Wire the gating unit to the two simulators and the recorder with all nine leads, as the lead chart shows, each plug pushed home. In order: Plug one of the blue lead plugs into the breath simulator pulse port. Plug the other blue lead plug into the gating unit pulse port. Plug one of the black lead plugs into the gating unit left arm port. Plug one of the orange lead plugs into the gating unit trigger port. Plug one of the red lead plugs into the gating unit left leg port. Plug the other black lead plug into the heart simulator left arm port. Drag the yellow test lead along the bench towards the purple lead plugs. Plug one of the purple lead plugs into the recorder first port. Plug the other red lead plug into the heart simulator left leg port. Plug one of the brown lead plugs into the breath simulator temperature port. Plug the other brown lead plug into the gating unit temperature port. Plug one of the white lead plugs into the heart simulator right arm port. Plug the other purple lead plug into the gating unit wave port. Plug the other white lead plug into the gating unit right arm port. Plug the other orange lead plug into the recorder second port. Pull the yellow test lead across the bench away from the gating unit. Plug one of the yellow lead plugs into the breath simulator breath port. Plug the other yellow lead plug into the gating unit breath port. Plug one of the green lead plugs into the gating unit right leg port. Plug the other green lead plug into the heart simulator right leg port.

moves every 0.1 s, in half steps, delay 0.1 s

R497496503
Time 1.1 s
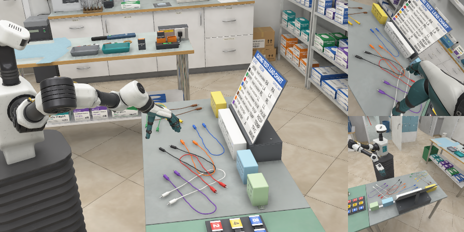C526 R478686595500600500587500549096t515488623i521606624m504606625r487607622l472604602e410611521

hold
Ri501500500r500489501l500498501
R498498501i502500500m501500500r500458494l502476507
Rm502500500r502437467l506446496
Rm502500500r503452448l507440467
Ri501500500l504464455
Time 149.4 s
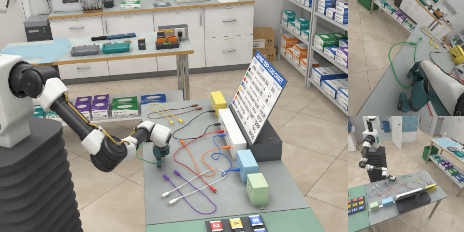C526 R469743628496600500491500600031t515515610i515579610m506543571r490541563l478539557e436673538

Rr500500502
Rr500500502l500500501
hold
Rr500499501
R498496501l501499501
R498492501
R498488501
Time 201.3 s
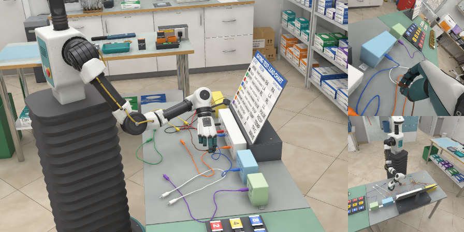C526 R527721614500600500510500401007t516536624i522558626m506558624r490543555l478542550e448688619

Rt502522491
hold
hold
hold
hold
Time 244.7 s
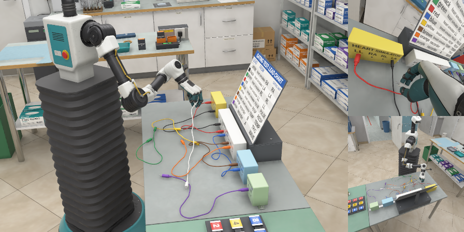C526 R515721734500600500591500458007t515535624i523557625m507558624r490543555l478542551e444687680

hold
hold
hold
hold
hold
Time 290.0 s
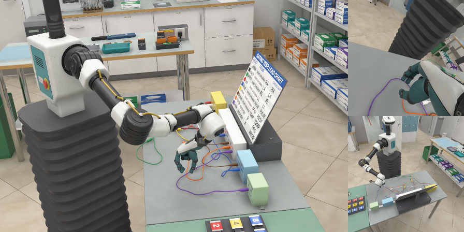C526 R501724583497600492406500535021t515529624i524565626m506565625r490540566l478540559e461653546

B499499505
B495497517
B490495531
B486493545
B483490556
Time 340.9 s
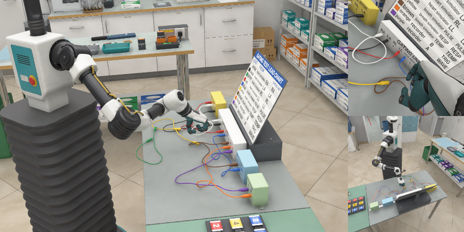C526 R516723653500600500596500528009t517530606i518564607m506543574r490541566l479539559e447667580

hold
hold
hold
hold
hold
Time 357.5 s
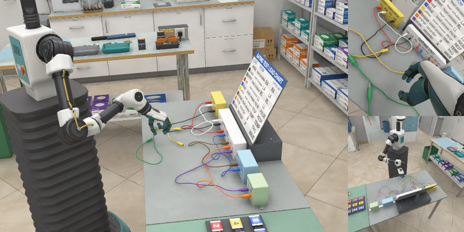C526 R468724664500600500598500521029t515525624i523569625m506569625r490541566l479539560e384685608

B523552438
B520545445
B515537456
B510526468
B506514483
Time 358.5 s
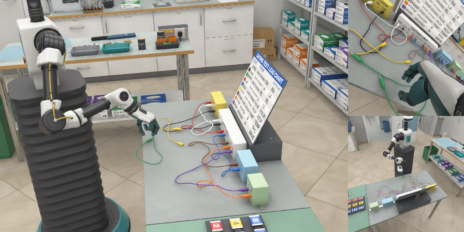C526 R458724665500600500600500502029t515525624i523569625m506569625r490541566l479539560e363685626

hold
hold
hold
hold
hold
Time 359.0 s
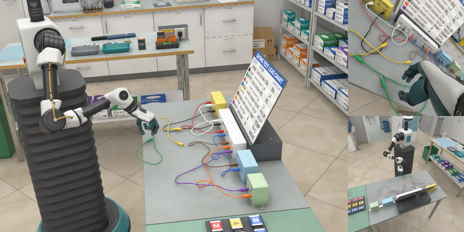C526 R457724666500600500600500502029t515525624i523569625m506569625r490541566l479539560e363685626

hold
R517496504500512500500
R534496502500526500500
R544496504503542500500
R541498504503554500500
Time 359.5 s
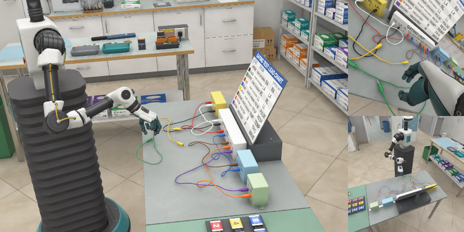C526 R463724666500600501599500486029t515525624i523569625m506569625r490541566l479539560e367690635

R538498504502562499500
R534498502502562499500
R531496502502562499500
R531496502500562497500
R528498502500564497500
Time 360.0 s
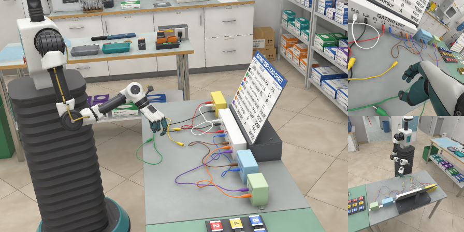C526 R471724666502600503578500438029t515525624i523569625m506569625r490541566l479539560e377697657

R528498502502564499500
R527498503502562499500
R527498503499562498500
R525498502499562498500
R525498502500562497500
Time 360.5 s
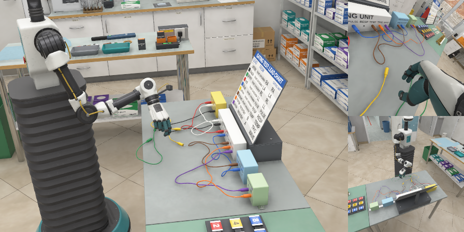C526 R478724666504600502534500406029t515525624i523569625m506569625r490541566l479539560e391695672

R525500502500562497500
R525502502500562497500
R525502502500560497500
R525504502500558497500
R523512502499544498500
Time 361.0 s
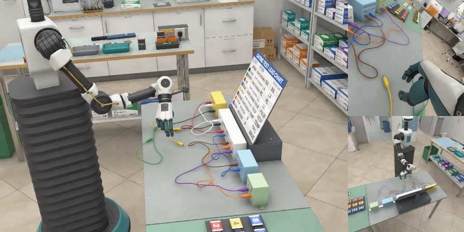C526 R485726666507600499482500402029t515525624i523569625m506569625r490541566l479539560e407686680

R520516501499528498500
R510512502499514498500
R501502502
hold
R497496500
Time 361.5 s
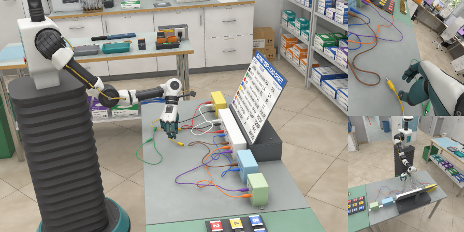C526 R488728666508600497469500405029t515525624i523569625m506569625r490541566l479539560e413682683

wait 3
R497496500
hold
hold
R497496500
hold
hold
R513504494500496500500
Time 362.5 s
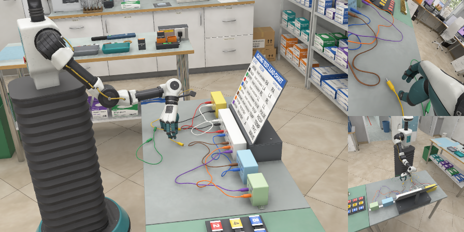C526 R488728666507600497469500405029t515525624i523569625m506569625r490541566l479539560e413682682

R526512488500494500500
R529524488500494500500
R522532492
R510532496
R502526499
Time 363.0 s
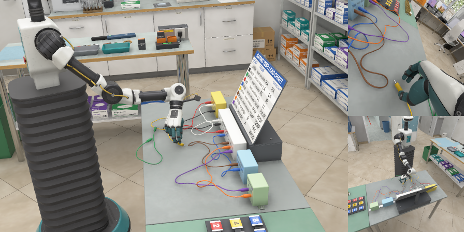C526 R494735663507600498472500404029t515525624i523569625m506569625r490541566l479539560e418677683

R498522501
R496516501
R497508503
hold
Rm501500500
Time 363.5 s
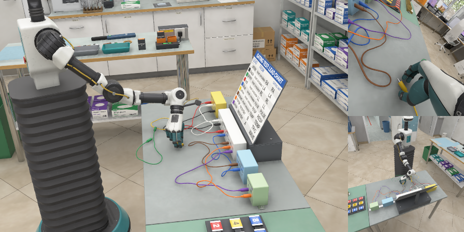C526 R494739663507600497472500404029t515525624i523569625m506569625r490541566l479539560e418677684

R497498500
hold
Rt500505500i500496500m500496500
hold
R498498501t500504500i500496500m500496500
Rt500504500i500496500m500496500
Rt500504500i500496500m500496501
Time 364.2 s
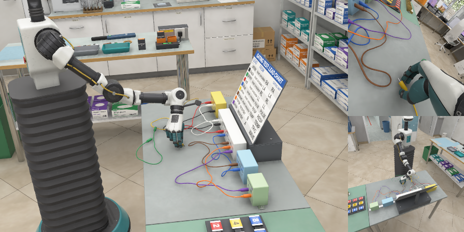C526 R494739663507600498472500404019t515530624i523564625m507564625r490541566l479539560e419677684

Rt500504500i500496500m500496501
Rt500505500i500495500m500496501
Rt501500500i500495500m500495500
Rt500499500i500500499m500495500
Ri500501500m500495500
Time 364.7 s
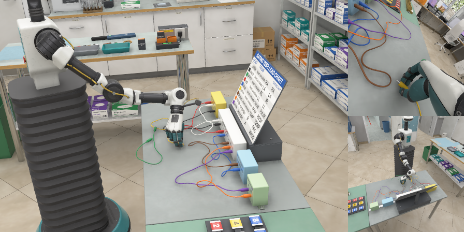C526 R494739663507600497472500404011t515532625i524559625m507557625r490541566l479539560e419677684

Rm500498500
Rt501511497i499495499m499498499l500500499
Rt502519494i498490497m499495497r500500497l500500497
Rt502524491i498488496m499491495l501500497
Rr500500497
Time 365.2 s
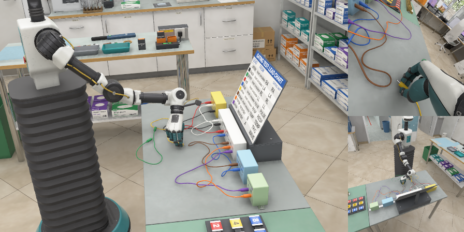C526 R495739663507600498472500404008t515535624i523559625m506555625r490540563l479539557e419677684

Rm500490495r500500497l501501498
Rl501501498
Rm499490495r500500497l500500498
Rl500500498
Rr500501497l500500498
hold
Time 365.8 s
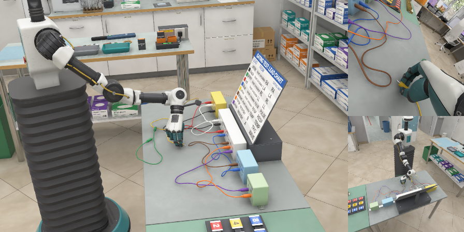C526 R495739663507600498472500404007t515535624i523559625m506555625r490540559l479540554e419677684

Rr500501498l500501498
R496490501500498500500
R496478498
R493462492r499501499l500501499
R488448484
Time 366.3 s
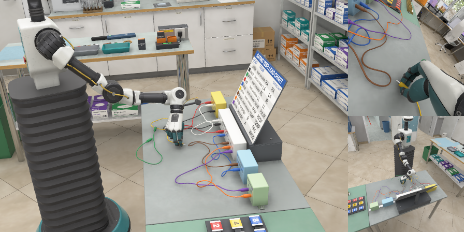C526 R494737663507600498473500404007t515535624i523558625m506555625r490542557l478541551e417678683

R478442466500498500500
R467440441500494500500
R457444418500490500500
R450456406500488500500
R446470401500488500500
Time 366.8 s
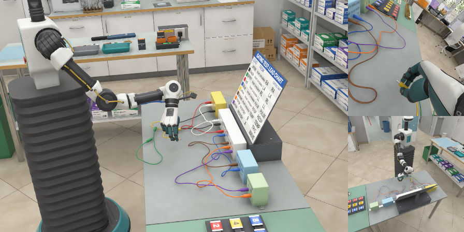C526 R488724650508600498478500403007t515535624i523558625m506555625r490542556l478542551e408685666

R446480401500490500500
R454486413500494500500
R463492434498496501500
R477494462
R488496484
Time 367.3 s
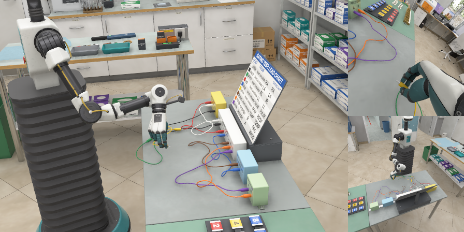C526 R477721628508600499484500401007t515535624i523558625m506555625r490542556l478542551e397685643

hold
hold
hold
B501497502
B502490506
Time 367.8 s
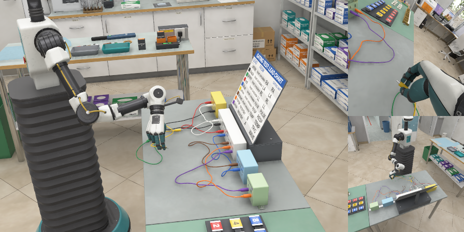C526 R476721627508600498484500401007t515535624i523558625m506555625r490542556l478542551e397685642

B503481512
B505472517
B507464521
B508458525
Ri498489496r500501500 B509453529
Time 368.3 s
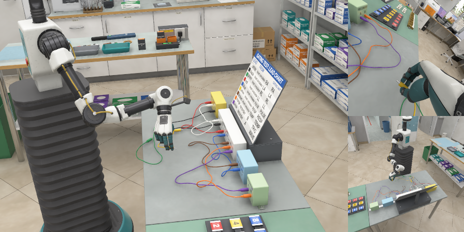C526 R489721624508600499490500400007t515535624i523558625m506555625r490542556l478542551e412685632

Rt502521493 B510451531
B510450531
B510450531
B510451530
B509455528
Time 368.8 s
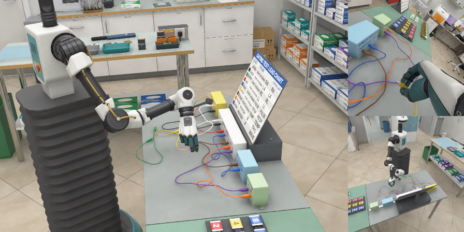C526 R515721619508600500502500400007t514535624i523558625m506555625r490543556l478542551e437685619

B507461524
B506467520
B505475515
B503484510
hold
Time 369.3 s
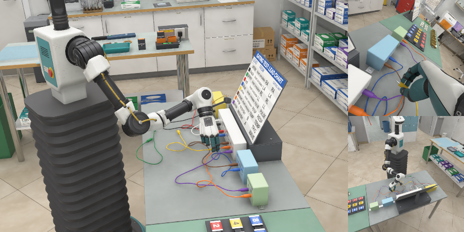C526 R533721618508600500510500400007t514535624i523558625m506555625r490543556l478542551e453685613

hold
hold
hold
hold
hold
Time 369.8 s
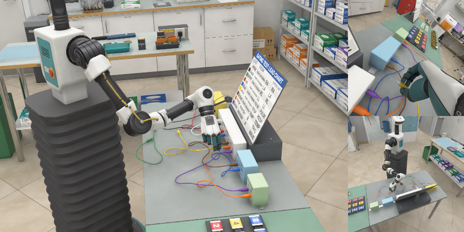C526 R533721619508600500510499400007t514535624i523558625m506555625r490543556l478542551e453685613

hold
hold
hold
hold
hold
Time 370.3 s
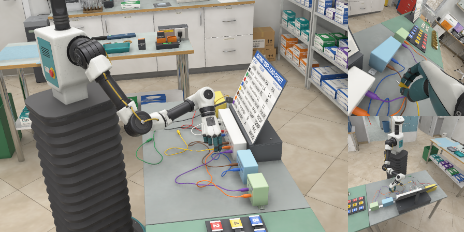C526 R534721618508600500510500400007t514535624i523558625m506555625r490543556l478542551e453685613

R505498472
R513500441
R518504408
R520510389
R524522381
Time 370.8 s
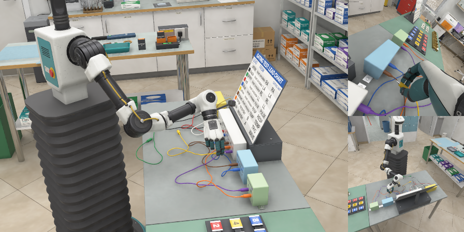C526 R537722605508600500510500400007t514535624i523558625m506555625r490543556l478542551e454678599

R527534391502502499500
R527540424
R523540459
R514526488
hold
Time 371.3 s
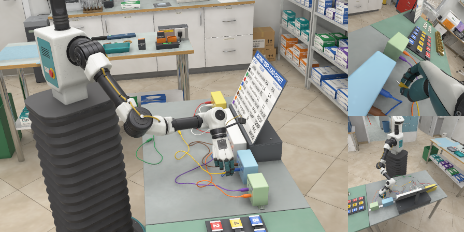C526 R543732585508600501509501400007t514535624i523558625m506555625r490543556l478542551e457674596

hold
hold
R498498501500498500500
R501498502498492501500
R507498502498486501500
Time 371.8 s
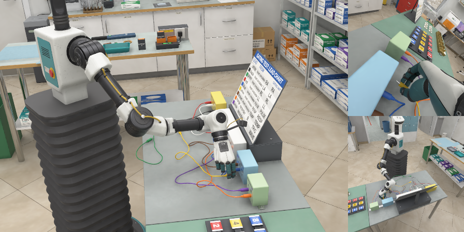C526 R544733585508600501510500401007t514535624i523558625m506555625r490543556l478542551e457675597

R510498502498482501500
R510498502498482501500
R510498502498486501500
R510496502500494500500
R511496504
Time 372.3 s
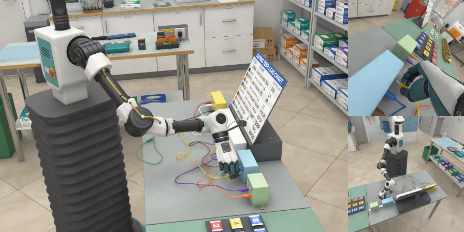C526 R546733585506600501523499403007t514535624i523558625m506555625r490543556l478542551e457675597

R511496504
R508496503
R508496503
R508496503
R510496505
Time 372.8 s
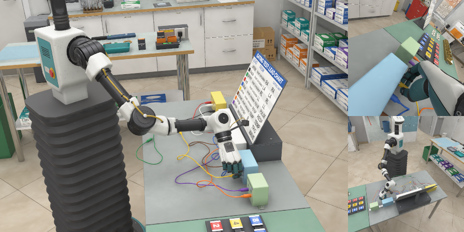C526 R549733586506600501523500403007t514535624i523558625m506555625r490543556l478542551e459675601

R511494504
R510496505
R511496506
R511496506t505522491i499491496m500489494
hold
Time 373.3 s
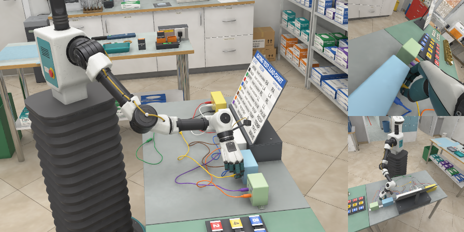C526 R551733586506600501522500403007t513534624i523557625m506555625r490543556l478542551e461675603

hold
R500496503500500500500
hold
hold
R501496504
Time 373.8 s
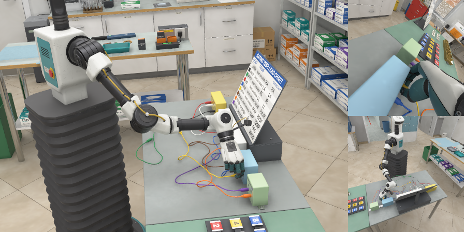C526 R551733586506600501522500402007t514534624i523557625m507555624r490543556l478542551e461675603

hold
hold
R498496501500500500500
hold
hold
hold
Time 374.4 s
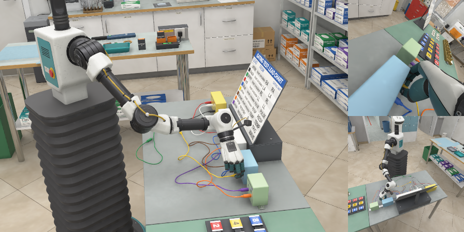C526 R551733586506600501522500402007t515534624i523557625m507555624r490543556l478542551e461675603

hold
R498496501
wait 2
Rt503519493i499492497m499491495
Rt501508498i499497499m499496498
R500496503500498500500t500499500i500501500m500501500
Rt500497500i500503500m500503500
Rt500497500i500503500m500503500
R500496503
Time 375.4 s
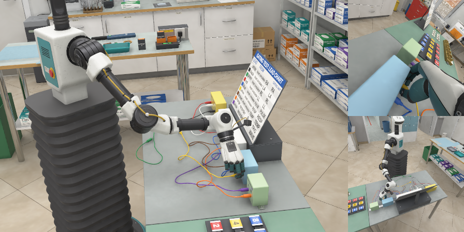C526 R551733586506600501523500403013t514531624i523560625m507558625r490543556l478542551e461675603

Ri500502500m500501500
R491498502502506496500
R483500502502516490500i501502500
R479502500502520490500m500502500
R480500501502516493500i500499500r500499502l500499501
R486498502500510497500i500499500m500502500
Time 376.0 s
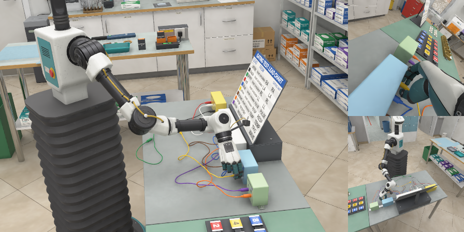C526 R549734586512599501513500401016t514530625i524562625m507560625r490543556l478542551e458676600

Rt501501500i500500501r500500504l501498505
Rr500499504l500499504
Rm500501501l500499503
Ri500501500r500498504l500500502
R497496500t500506500i500494500m499496501r500499505l501499504
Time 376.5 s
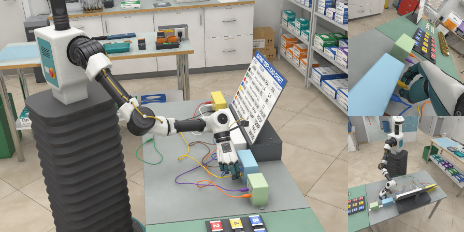C526 R548734586512599501510500401016t515531625i524562626m507562625r490541562l478540556e458676600

Rm499494500
R499496498t500505500i500494500m500494500
Rt500500499i499499499m500494499
Rt500500499m500494499
R503496503t501512497i499492498m500496498r500500499
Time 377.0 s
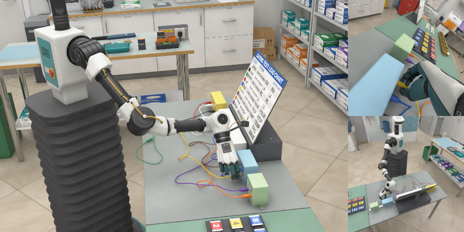C526 R548734585512599501510500401009t515533625i524559626m506555626r490540566l478539559e458676600

R508496506t502525492i498487496m499493496r500500497l501501498
R512496508t504534485i497483493m499488492
R515494511t505533485i496482493m499486492r500500497l501500497
R519494513i496482492r500500497l501500498
R522494513r500500497l500500498
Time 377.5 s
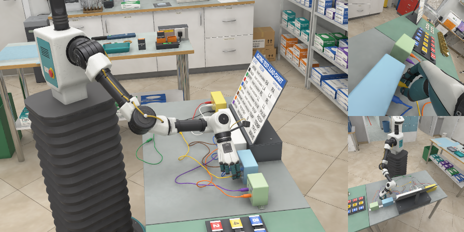C526 R548734586511599501509500400005t514536624i524557626m507555625r490540563l479539556e460676604

R525494513t506532485r500500497l500500498
R523494514
Rt505532485r500501497l500501498
hold
hold
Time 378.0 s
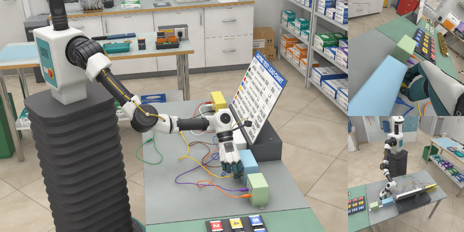C526 R550734586511599500509499400005t513536624i524557626m507555625r490541558l478540553e462676606

R507496508t503520493i498489496m498491496l500500499
R498496501500498497500t501503499i500498499m500498499r500500501l500500501
R496496501t500498500i500502500m501501500
R494494502500498500500t500497500i500503500m501504500
R482476516500494500500t500493500i500507500m500509500r500499501l500499501
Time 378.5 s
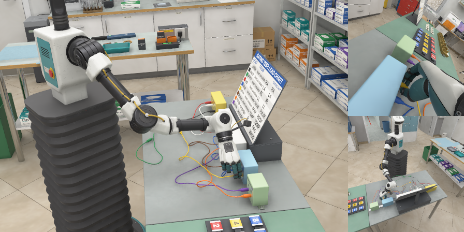C526 R550734586512599500509499400009t514534625i524560626m508557625r490541559l478540553e460676603

R467458529500486500500t501493500i499507499m500510500r500499504l500500502
R453456544500466503500t501497500m499506500l500500503
R448466550500446506500i500501500m499501500r500500504l500500503
R451478553498434507500i500499500r500501503
R455484555498430507500i500498500r500500502l500500502
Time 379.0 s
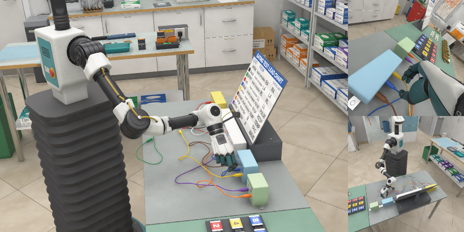C526 R541726594509600502536499407023t514528625i524567626m507566625r490540564l478540557e450670585

R458488555498430507500r500500502l501500501
R459490557498432507500l501500501
R456492559497432505500
R453492565497430505500l500499501
R442494574497432505500
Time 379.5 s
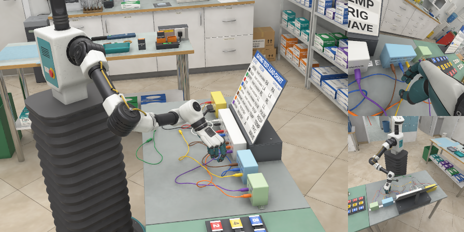C526 R529724608503600502582499442022t514528625i524565625m507565625r490540566l479540559e447652569

R436496582497440505500
R439498577497460503500
R452498560498482501500
R471498536
hold
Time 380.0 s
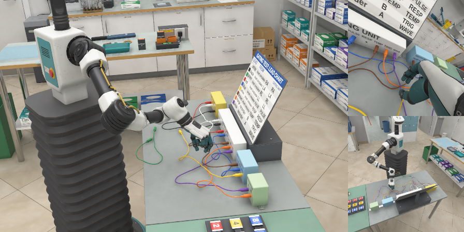C526 R516723624500600500597500475022t514528625i524565625m507565625r490540566l478539559e439660570

hold
R503500503
hold
hold
hold
